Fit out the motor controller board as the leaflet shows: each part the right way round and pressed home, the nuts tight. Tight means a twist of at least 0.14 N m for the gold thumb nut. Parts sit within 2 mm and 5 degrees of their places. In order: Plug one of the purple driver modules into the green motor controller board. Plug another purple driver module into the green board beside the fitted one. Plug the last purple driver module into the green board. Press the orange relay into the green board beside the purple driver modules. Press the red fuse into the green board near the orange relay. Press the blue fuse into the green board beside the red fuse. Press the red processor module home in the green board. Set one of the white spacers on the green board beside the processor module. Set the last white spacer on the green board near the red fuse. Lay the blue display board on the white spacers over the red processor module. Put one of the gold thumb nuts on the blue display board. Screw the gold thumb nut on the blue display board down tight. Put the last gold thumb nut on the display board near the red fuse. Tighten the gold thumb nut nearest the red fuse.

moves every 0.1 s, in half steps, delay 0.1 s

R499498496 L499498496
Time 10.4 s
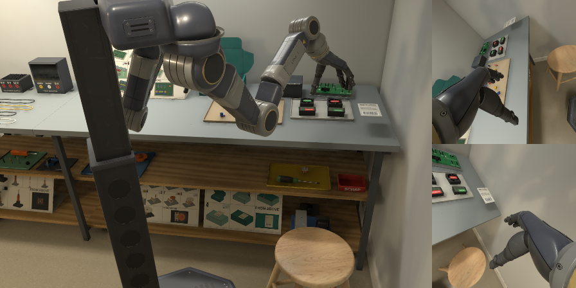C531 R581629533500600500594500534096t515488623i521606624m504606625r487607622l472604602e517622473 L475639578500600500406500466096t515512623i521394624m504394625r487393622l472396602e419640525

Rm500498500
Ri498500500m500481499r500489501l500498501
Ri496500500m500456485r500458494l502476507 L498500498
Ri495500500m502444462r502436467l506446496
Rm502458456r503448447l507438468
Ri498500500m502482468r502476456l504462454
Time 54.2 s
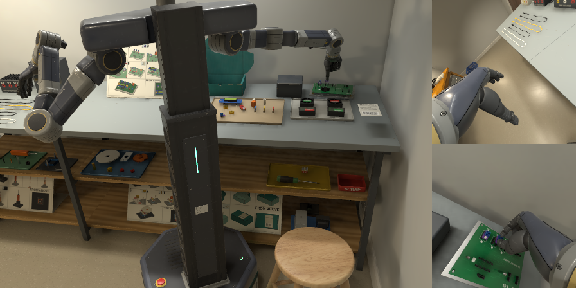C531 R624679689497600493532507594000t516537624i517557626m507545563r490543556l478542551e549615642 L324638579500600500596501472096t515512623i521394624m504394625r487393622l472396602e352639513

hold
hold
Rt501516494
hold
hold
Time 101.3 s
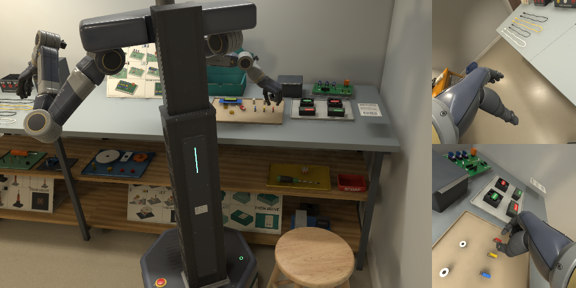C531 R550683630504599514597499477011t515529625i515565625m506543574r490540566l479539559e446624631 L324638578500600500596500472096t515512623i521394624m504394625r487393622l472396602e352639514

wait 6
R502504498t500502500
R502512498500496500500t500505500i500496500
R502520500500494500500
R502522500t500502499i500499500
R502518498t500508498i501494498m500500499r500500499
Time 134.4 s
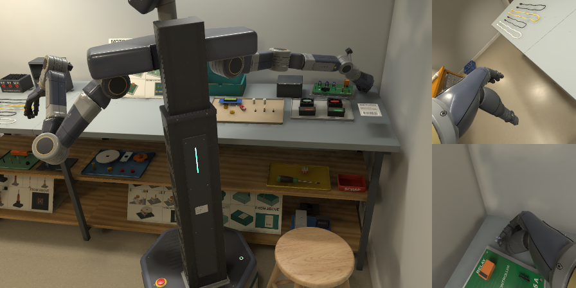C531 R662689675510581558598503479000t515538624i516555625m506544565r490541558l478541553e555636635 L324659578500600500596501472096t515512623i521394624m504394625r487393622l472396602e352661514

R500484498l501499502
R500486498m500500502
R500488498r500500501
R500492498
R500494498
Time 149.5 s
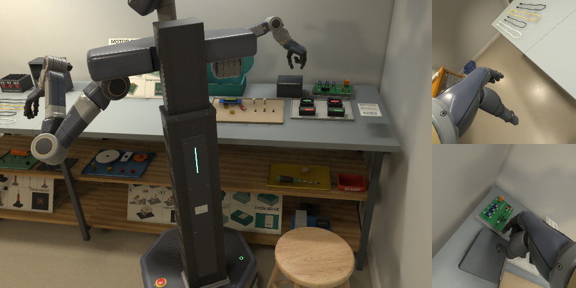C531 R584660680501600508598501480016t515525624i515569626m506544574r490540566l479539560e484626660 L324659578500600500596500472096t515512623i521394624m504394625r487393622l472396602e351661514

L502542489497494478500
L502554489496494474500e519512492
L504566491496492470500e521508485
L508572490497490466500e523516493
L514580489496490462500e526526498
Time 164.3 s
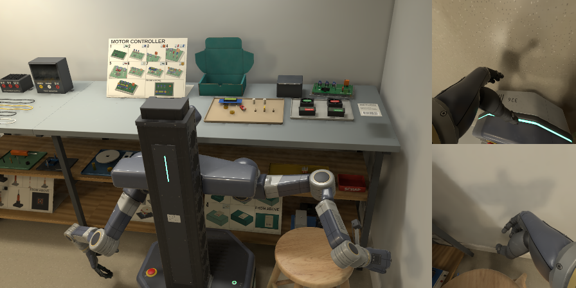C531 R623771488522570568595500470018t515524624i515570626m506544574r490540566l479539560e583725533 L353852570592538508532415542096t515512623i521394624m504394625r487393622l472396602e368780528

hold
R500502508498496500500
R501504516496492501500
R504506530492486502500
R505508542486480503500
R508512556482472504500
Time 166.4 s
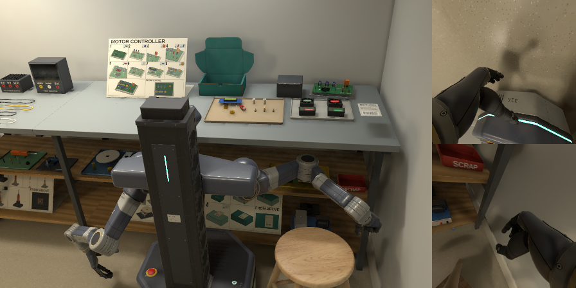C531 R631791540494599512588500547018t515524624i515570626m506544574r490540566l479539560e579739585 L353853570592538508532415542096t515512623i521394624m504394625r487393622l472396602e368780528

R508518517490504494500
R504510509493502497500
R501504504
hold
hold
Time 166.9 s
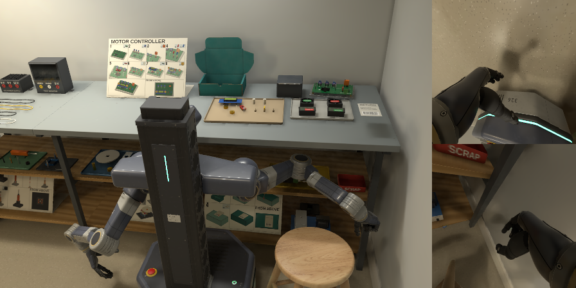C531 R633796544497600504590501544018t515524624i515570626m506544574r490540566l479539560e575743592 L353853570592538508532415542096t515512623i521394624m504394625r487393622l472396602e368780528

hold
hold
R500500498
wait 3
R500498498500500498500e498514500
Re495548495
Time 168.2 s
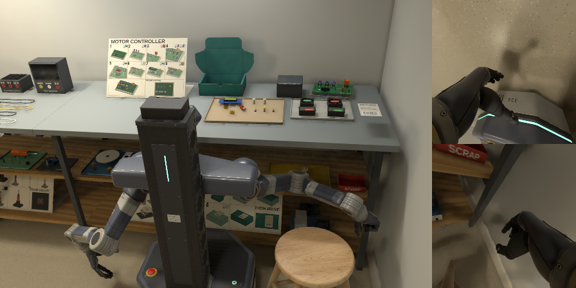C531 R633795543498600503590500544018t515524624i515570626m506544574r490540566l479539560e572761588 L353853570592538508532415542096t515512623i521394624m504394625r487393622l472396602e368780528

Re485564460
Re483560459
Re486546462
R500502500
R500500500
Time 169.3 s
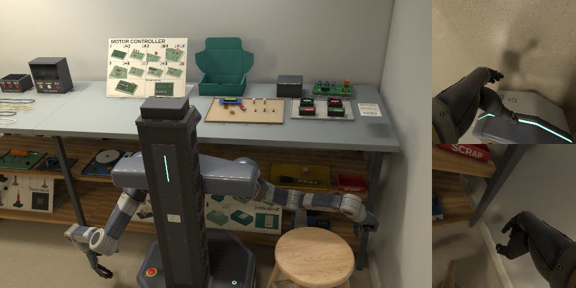C531 R633798545499600502589500545018t515524624i515570626m506544574r490540566l479539560e566779579 L353853570592538508532415542096t515512623i521394624m504394625r487393622l472396602e368780528

R483546534486496493500
R480556541484494491500
R477564544481494490500
R475568546481494490500
R475568546481494488500
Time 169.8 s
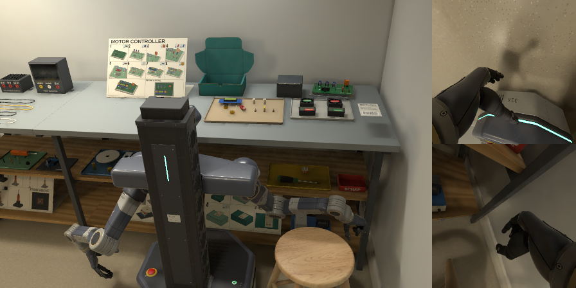C531 R628812555507599487587500549018t515524624i515570626m506544574r490540566l479539560e549791584 L353853570592538508532415542096t515512623i521394624m504394625r487393622l472396602e368780528

R477568546479496488500
R479570545479494488500
R480570541483494489500
R483566536490500494500
R487562534500506500500e461514480
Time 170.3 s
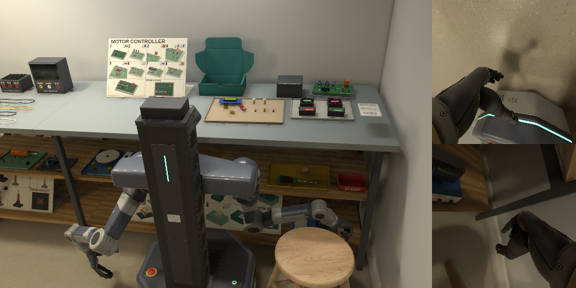C531 R622831566518594471585500553018t515524624i515570626m506544574r490540566l479539560e522805577 L353853570592538508532415542096t515512623i521394624m504394625r487393622l472396602e368780528

R490556529516514507500e484502501
R493550522525522513500e501496512
R494548520530524516500e507494515
R496550517532524514500e507496513
R496550517533524511500e504496509
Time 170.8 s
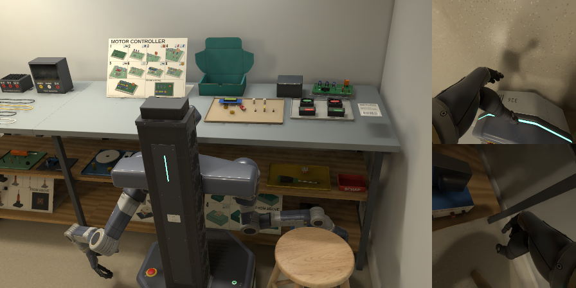C531 R619846574505599487593500538018t515524624i515570626m506544574r490540566l479539560e518806577 L353853570592538508532415542096t515512623i521394624m504394625r487393622l472396602e368780528

R494550518533524509500
R495550515532524507500
R495552515532522507500
R495552513532522505500
R495552513531524503500
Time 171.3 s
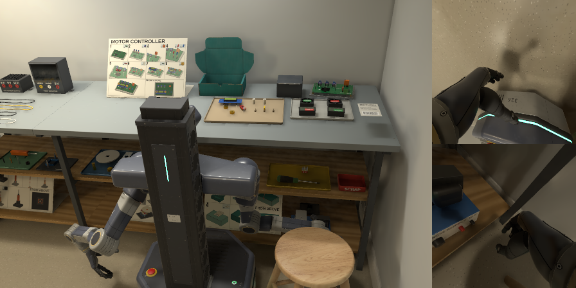C531 R618860580497598518599500516018t515524624i515570626m506544574r490540566l479539560e518805578 L353853570592538508532415542096t515512623i521394624m504394625r487393622l472396602e368780528

R495548513531522503500
R495544513529520502500e498500498
R496538511524518499500e498500498
R496534509520514500500
R495528507516512499500
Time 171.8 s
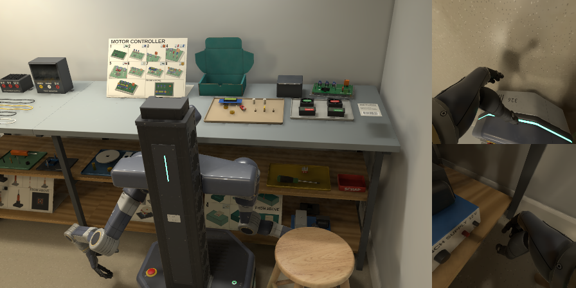C531 R617872584502590543600500496018t515524624i515570626m506544574r490540566l479539560e518806577 L353853570592538508532415542096t515512623i521394624m504394625r487393622l472396602e368780528

R497520505514510499500
R499512504508506498500
R500508502504504499500
hold
hold
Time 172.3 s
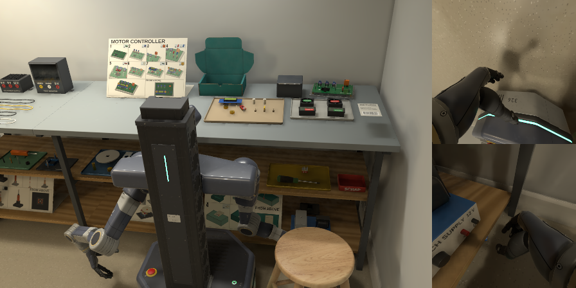C531 R616877585505586551599500490018t515524624i515570626m506544574r490540566l479539560e517806575 L353853570592538508532415542096t515512623i521394624m504394625r487393622l472396602e368780528

hold
hold
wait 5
R500504502502500500500t501502500i500497500l500500499
R501508504504500499500t501507499i501493499m500500498r500500499l500500498
R501514506508498500500t500503500i500498500m501500500r500499500l500500499
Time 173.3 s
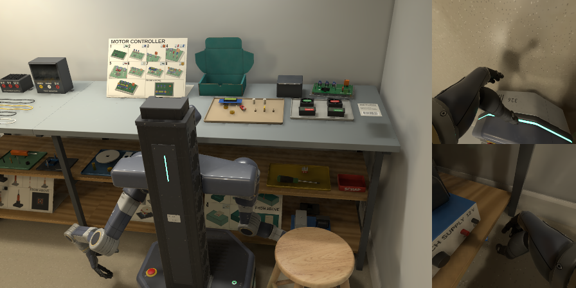C531 R616877586506585552599500490016t515525624i516569626m506544574r490540566l479539560e517806575 L353853570592538508532415542096t515512623i521394624m504394625r487393622l472396602e368780528

R502518510512498499500t500499500i499502500m500500501r500500501
R505524513514498499500m500500501r500500501l500500501
R508528519516498499500
R509528523516498499500
R509524525514498499500
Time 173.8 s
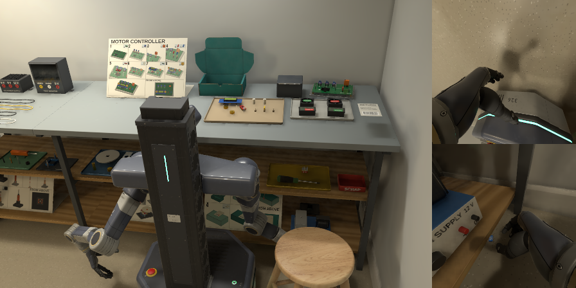C531 R618883590505578562600500492016t515526624i515569626m506544574r490540566l478539559e524805575 L353853570592538508532415542096t515512623i521394624m504394625r487393622l472396602e368780528

R509520525512498497500
R509516521510498498500
R508512517508500500500
R505508513504500501500
R504504509502500500500
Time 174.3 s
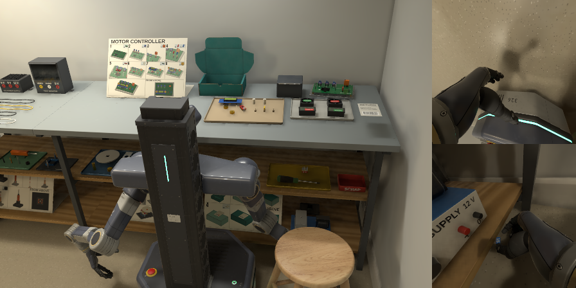C531 R620888596505571570600500493016t515525624i515569626m506544574r490540566l478539560e535803574 L353853570592538508532415542096t515512623i521394624m504394625r487393622l472396602e368780528

R501504506502500500500
R500502502502500500500
hold
hold
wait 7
R500502502500498500500
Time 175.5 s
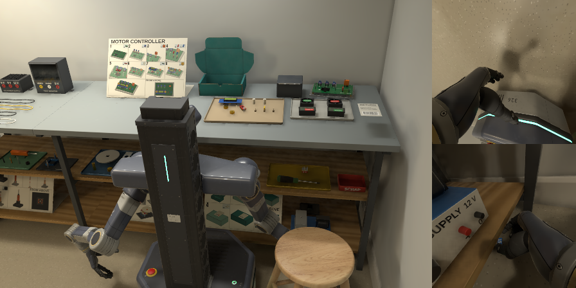C531 R620888597505570571600500493016t515525624i515569626m506544574r490540566l478539560e537802574 L353853570592538508532415542096t515512623i521394624m504394625r487393622l472396602e368780528

R501504504
R503504503498496500500
R503504505498494500500
R503504505
R501506504500496500500
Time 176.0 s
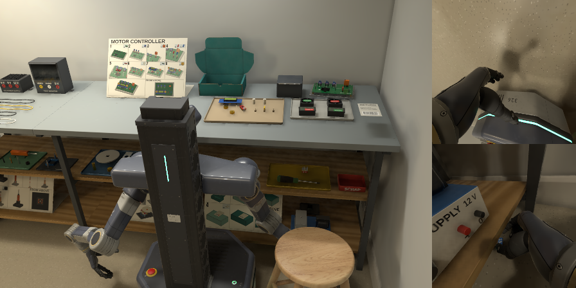C531 R621889598502571570600500496016t515525624i515569626m506544574r490540566l478539560e540802573 L353853570592538508532415542096t515512623i521394624m504394625r487393622l472396602e368780528

R501506504
hold
R500502500
hold
R500502500
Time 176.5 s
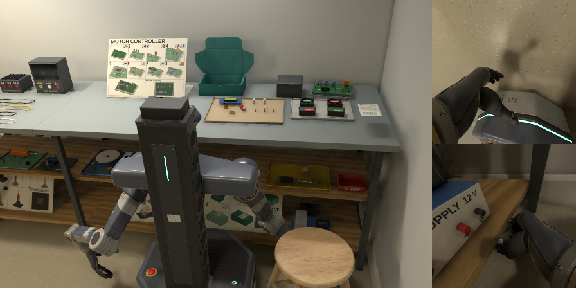C531 R621890599501571570600500498016t515525624i515569626m506544574r490540566l478539560e542801571 L353853570592538508532415542096t515512623i521394624m504394625r487393622l472396602e368780528

R500504500
hold
R500502500
hold
R500504500
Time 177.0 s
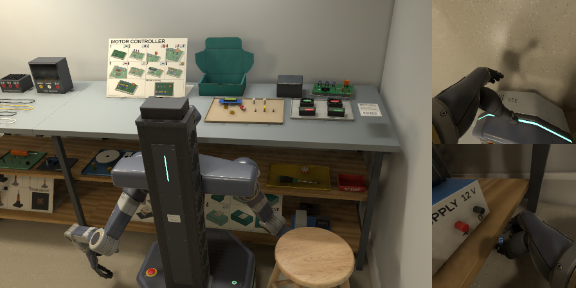C531 R621891599501571570600500498016t515525624i515569625m506544574r490540566l478539560e543801570 L353853570592538508532415542096t515512623i521394624m504394625r487393622l472396602e368780528

hold
R500500500
hold
hold
hold
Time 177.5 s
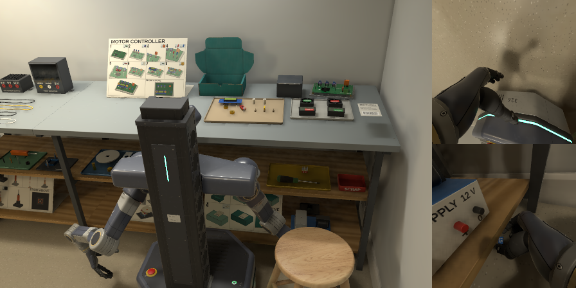C531 R621891599501571570600500498016t516525624i515568625m506544574r490540566l478539560e543801570 L353853570592538508532415542096t515512623i521394624m504394625r487393622l472396602e368780528

Rt499501500
Rt499501501
R498500500t499504500i500497500
R496500501t499505500i500496500
R497502503t499506500i500495500
R498502502i500495500
Rt499505500i500495500
Rt499507499i500494500
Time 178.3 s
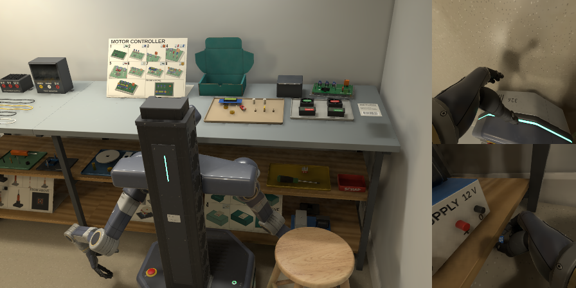C531 R620891599501571570600500498010t516528625i515564626m506543574r490540566l478539560e542801571 L353853570592538508532415542096t515512623i521394624m504394625r487393622l472396602e368780528

Rt499507499i501494500
Rt499507499i501494500
Rt499504499i501496499
Rt499508498i501492497m500500497r500500497l501500498
Rt499508497
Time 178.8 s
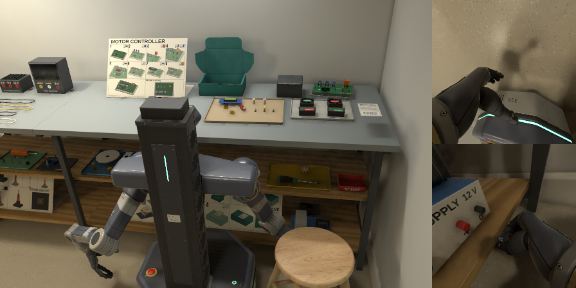C531 R620891599501571570600500498004t516532625i516559626m506543574r490540566l478539560e542801571 L353853570592538508532415542096t515512623i521394624m504394625r487393622l472396602e368780528

Rt500510497i501492497m500500497r500500497l501500497
Rm500500497r500500497
Rt499506499m500500497r500500497l500500498
Rm500500497r500500497l500500498
hold
Rm500500497r500501497l501501498
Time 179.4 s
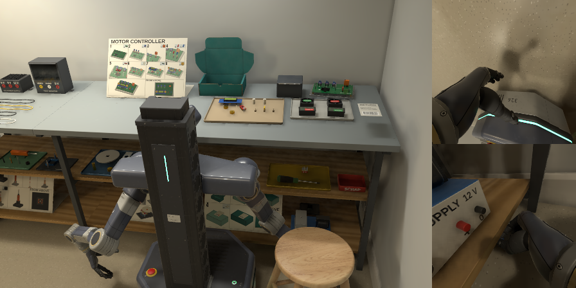C531 R620891599501571571600500498000t517537624i516555625m506544568r490540560l479539555e542801571 L353853570592538508532415542096t515512623i521394624m504394625r487393622l472396602e368780528

hold
R498502500498500500500
Rm500501498r500501499l500501499
hold
hold
R498500500
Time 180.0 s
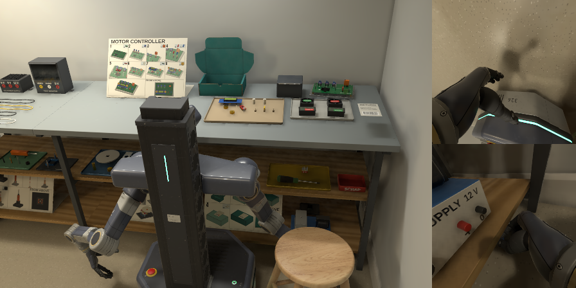C531 R620891599501571570600500498000t517537624i516555625m506545565r490541558l479541553e542801571 L353853570592538508532415542096t515512623i521394624m504394625r487393622l472396602e368780528

R500498500
R499496496
R498494492500502500500t499503499i501497499m500500501r499501500
R498492490500504500500t499502499m500499502r499500501l500499501
R497492486500506500500
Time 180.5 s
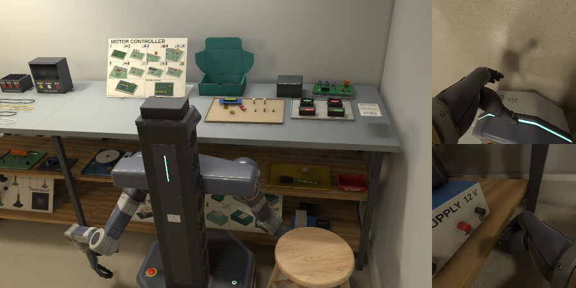C531 R620890598502572570600500497000t516537624i517555625m506545565r490542558l479541553e540802572 L353853570592538508532415542096t515512623i521394624m504394625r487393622l472396602e368780528

R494492481498506500500m500499502r500500502l500499502
R493490477494504499500
R493488477492504500500
R493488477490504500500
R491492477488502503500
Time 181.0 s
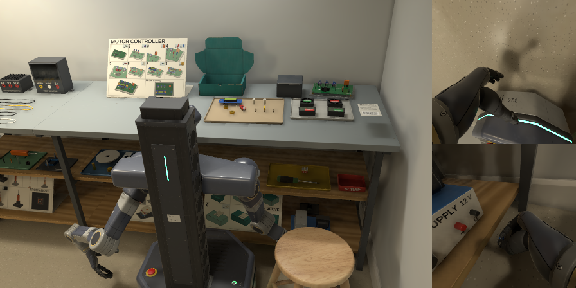C531 R619887592505575566600500493000t515537624i517555625m506544567r490542560l478540555e532804574 L353853570592538508532415542096t515512623i521394624m504394625r487393622l472396602e368780528

R492490481490502502500i500498500m500500501
R496494489
R499498496498500498500
hold
hold
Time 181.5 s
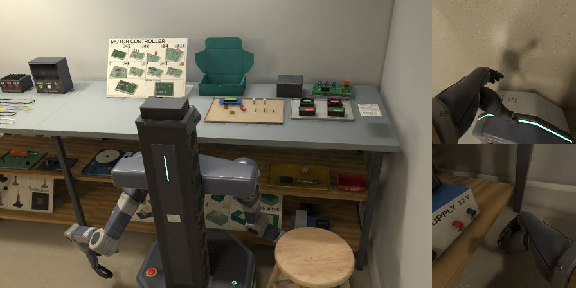C531 R617886589505579561600500492000t515537624i517555625m506544568r490542560l478540555e526805574 L353853570592538508532415542096t515512623i521394624m504394625r487393622l472396602e368780528

Ri500498499
hold
hold
hold
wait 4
R496498499496500501500
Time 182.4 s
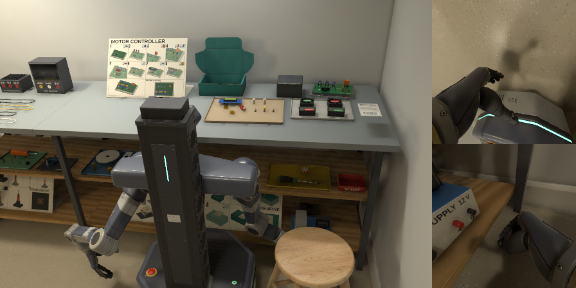C531 R617886589505579561600500492000t515537624i517555625m506544568r490542560l478540555e526805574 L353853570592538508532415542096t515512623i521394624m504394625r487393622l472396602e368780528

R493494495492500502500
R488488492486500501500
R481482490478498503500
R476474485470498504500
R476466483466500503500e445506490
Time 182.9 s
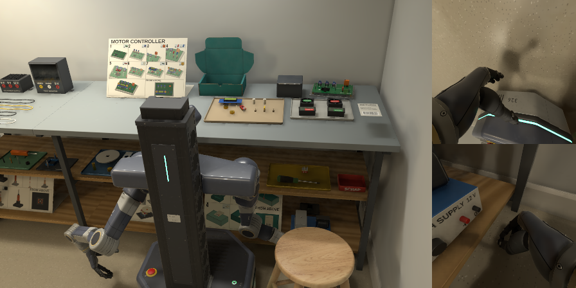C531 R614883586503587549600501492000t515537624i517555625m506544568r490542560l478540555e518807573 L353853570592538508532415542096t515512623i521394624m504394625r487393622l472396602e368780528

R479460480466500501500e454500504
R483458479466498501500t500503499i500497499m500500499e467494517
R486462483466490503500t500504499i500496499r500500499l501500499
R491466486468484503500t500505499i500495499m500500498
R497468484472478502500i501495498m500501498r500500498l500501498
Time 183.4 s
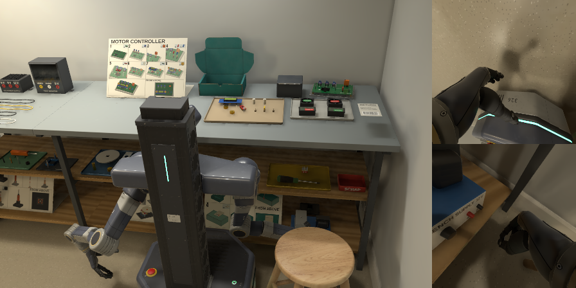C531 R609873580501598518600499497000t515537624i516554625m507544567r490542560l479540554e507807574 L353853570592538508532415542096t515512623i521394624m504394625r487393622l472396602e368780528

R499466488473476500500t501504499i501496499
R503462487473476498500t500502499i500498499
R505458487473476498500m500499501r500500501l501500501
R505458485472476496500
R505458485472476494500m500499502r500500502l501499502
